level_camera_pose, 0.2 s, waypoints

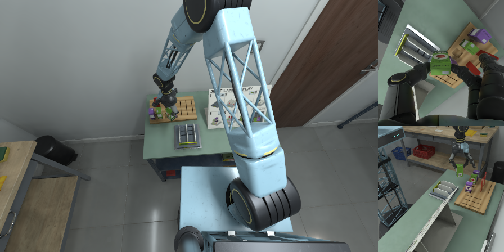R -119 845 592, -1 100 2, -64 -2 77, 40, tips 0 -34 175, 30 96 176, 0 30 177, -30 100 175. Base. Camera 1069, 0 87 49, 100 0 0
R470711398499600502436498577040t500500500i500500500m500500500r500500500 B500500500

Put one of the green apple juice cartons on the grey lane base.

R477713386499600500412499548026t500513496m500481494
